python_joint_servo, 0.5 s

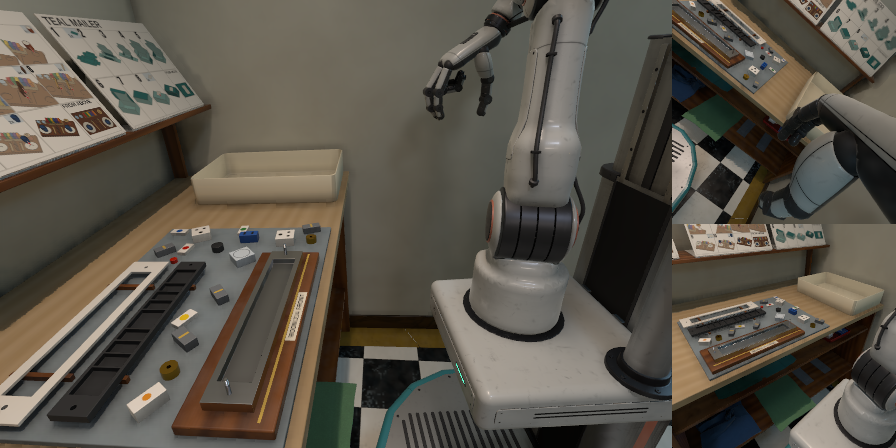R joints 108 5 88 -8 123 -148, 42 -432 264, -1 1 -100, 100 0 -1, 88, tips 22 12 177, 34 120 178, 9 123 178, -14 57 94, -30 56 85. Torso joints 362. Base. Camera 371 519 429, 1 -90 -45, -100 2 -6
arm.servo_j([1.886, 0.079, 1.528, -0.141, 2.150, -2.590])
arm.gripper.move(0.088)
arm.move_thumb(0.022, 0.012, 0.177)
arm.move_index(0.034, 0.120, 0.178)
arm.move_middle(0.009, 0.123, 0.178)
arm.move_ring(-0.014, 0.057, 0.094)
arm.move_little(-0.030, 0.056, 0.085)
torso.move(0.362)
base.move(0.000, 0.000, 0.000)

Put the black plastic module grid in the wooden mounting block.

arm.servo_j([1.632, -0.049, 1.709, 0.053, 1.863, -2.265])
arm.gripper.move(0.067)
arm.move_thumb(0.022, 0.023, 0.177)
arm.move_index(0.034, 0.110, 0.178)
arm.move_middle(0.009, 0.110, 0.178)
arm.move_little(-0.030, 0.056, 0.084)
